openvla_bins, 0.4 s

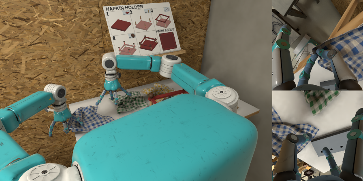R -116 52 890, 4 88 48, 44 42 -80, 38, tips 0 -26 123, 93 0 112, 0 26 123, -90 0 114. L -344 194 842, 4 88 48, -43 -41 80, 0, tips 0 6 123, 76 0 122, 0 -7 123, -75 0 122. Base. Camera 603, -4 -87 -49

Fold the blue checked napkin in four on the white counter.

116 166 146 127 119 122 78 128 128 128 128 128 128 128 128 128 128 128 128 128 128 128 128 128 128 0 128 128 128 128 128 128 128 128 128 128 128 128 128 128 128
